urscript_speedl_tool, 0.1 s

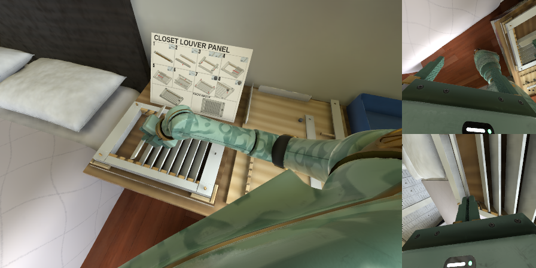R -189 499 317, -67 71 22, 67 71 -22, 4. L -523 147 33, 0 100 0, 88 0 47, 110. Base. Head -28 56. Camera 1394, 0 83 56, 100 0 0

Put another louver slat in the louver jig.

speedl(in_tool([0.002, 0.044, 0.061, 0.00, 0.00, 0.00]), a=5) # right
rq_move(255) # right
speedl(in_tool([0.000, 0.000, 0.000, 0.00, 0.00, 0.00]), a=5) # left
rq_move(0) # left
set_base([0.000, 0.000, 0.00])
set_head([0.00, 0.00])
